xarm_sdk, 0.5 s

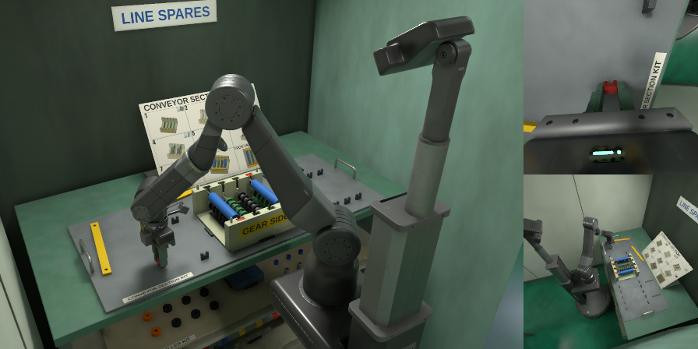R 369 378 35, 0 0 -100, -97 -23 0, 23. Base. Camera -639 606 873, 76 -42 -49, -48 -88 1
arm.set_servo_cartesian([369.5, 377.6, 34.7, 179.8, 0.0, -76.9])
arm.set_gripper_position(181)
base.move(0.0, 0.0, 0.0)

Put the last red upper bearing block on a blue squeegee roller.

arm.set_servo_cartesian([378.4, 369.4, 52.4, 179.9, 0.4, -75.1])
arm.set_gripper_position(0)
